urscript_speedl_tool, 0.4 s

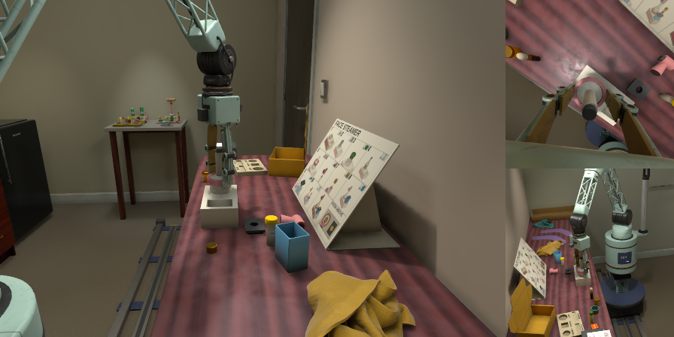R -101 307 949, 0 100 0, 56 0 -83, 80. Base. Camera 423, 0 29 96, 100 0 0

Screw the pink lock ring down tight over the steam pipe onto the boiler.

speedl(in_tool([0.000, 0.000, 0.023, 0.00, 0.00, 0.00]), a=5)
rq_move(153)
set_base([0.000, 0.000, 0.000])
